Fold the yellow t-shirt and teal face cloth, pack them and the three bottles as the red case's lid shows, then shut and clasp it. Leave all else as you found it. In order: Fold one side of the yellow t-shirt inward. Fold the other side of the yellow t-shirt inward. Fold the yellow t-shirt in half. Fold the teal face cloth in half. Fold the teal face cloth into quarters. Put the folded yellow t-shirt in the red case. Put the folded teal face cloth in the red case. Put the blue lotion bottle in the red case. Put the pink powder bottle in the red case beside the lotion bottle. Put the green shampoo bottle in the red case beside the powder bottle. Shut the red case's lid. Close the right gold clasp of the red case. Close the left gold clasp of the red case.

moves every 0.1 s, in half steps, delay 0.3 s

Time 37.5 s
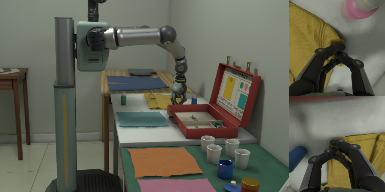C513 R554627726496600499401496487000t500493643i523490639m500511647r477492641e528518669 L562627790496600499599504514000t500503643i523511639m500487648r477509641e501522813

R496502498m500476490 L494492502
R496498498t500523484i500499500m500474489 L494478502t500479485m500529487
R494494498 L494464500t500481487r500505497
R494488498 L490458499t500482487i500501499r500505497
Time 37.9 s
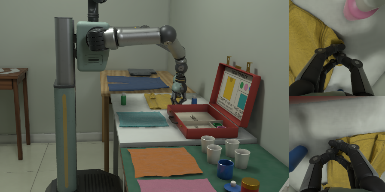C513 R554627727496600499401496487000t500498641i523489639m500514648r477489640e528518669 L562627790496600499599504514000t500498640i523511639m500485650r477509641e501521813

R496484498t500517488r500496498 L486454499
R498484498t500515490m500471487 L482454499i500502499m500531486
R496484498 L478458499r500505497
R494484500i500499499 L472462498
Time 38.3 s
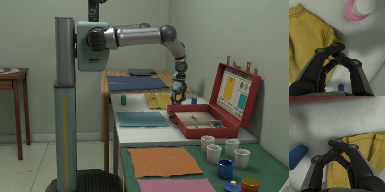C513 R554625726496600499401496486000t500505637i523488639m500516650r477489640e528517668 L560620790496600499599504514000t500496639i523511639m500484650r477510641e499517815

R494486500t500515490i500497499m500468486r500495498 L468464498
R492488498t500517489i500496499m500466485 L462470496500500498500
R488488497500500498500 L460476496500500496500t500482487
R486490497500500496500t500518489m500465485 L456482495500500496500m500532486r500501500
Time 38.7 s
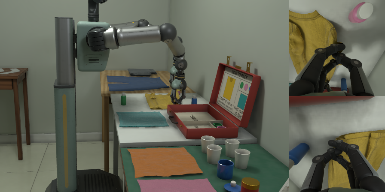C513 R553622726496600499401496486000t500505638i523488638m500517650r477488640e527514667 L555610790496600499599504514000t500495639i523512639m500484650r477513639e495510822

R486492497502500496500t500518488m500464484 L454486495500500496500t500481486i500501500r500501500
R486494497502500496500r500496497 L454494495t500479486i500503500m500535485
R486498497500500496500t500518487 L454502495t500479485r500501500
R486500499 L454510495
